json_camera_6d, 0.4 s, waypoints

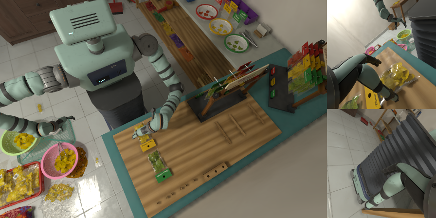R -639 104 1079, -4 41 91, 49 -79 38, 81, tips 13 -10 103, 18 89 104, 3 90 105. L -125 133 928, -12 25 96, 88 -42 22, 81, tips 13 13 102, 17 -89 104, 3 -91 105. Base. Camera 1749, 4 -41 -91
{"right": {"position": [-0.639, 0.104, 1.079], "rotation": [-0.873, -0.457, 0.171, 0.487, -0.787, 0.380], "gripper": 0.081, "thumb": [0.013, -0.010, 0.103], "index": [0.018, 0.089, 0.104], "middle": [0.003, 0.090, 0.105]}, "left": {"position": [-0.125, 0.133, 0.928], "rotation": [-0.459, -0.872, 0.171, 0.880, -0.420, 0.221], "gripper": 0.081, "thumb": [0.013, 0.013, 0.102], "index": [0.017, -0.089, 0.104], "middle": [0.003, -0.091, 0.105]}, "base": [0.000, 0.000, 0.000]}

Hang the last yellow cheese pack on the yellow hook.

{"right": {"position": [-0.639, 0.104, 1.079], "rotation": [-0.873, -0.457, 0.172, 0.487, -0.787, 0.380], "gripper": 0.081, "thumb": [0.013, -0.010, 0.103], "index": [0.018, 0.089, 0.104], "middle": [0.003, 0.090, 0.105]}, "left": {"position": [-0.125, 0.147, 0.959], "rotation": [-0.460, -0.871, 0.172, 0.880, -0.421, 0.221], "gripper": 0.080, "thumb": [0.013, 0.009, 0.104], "index": [0.017, -0.086, 0.106], "middle": [0.003, -0.089, 0.105]}, "base": [0.000, 0.000, 0.000]}
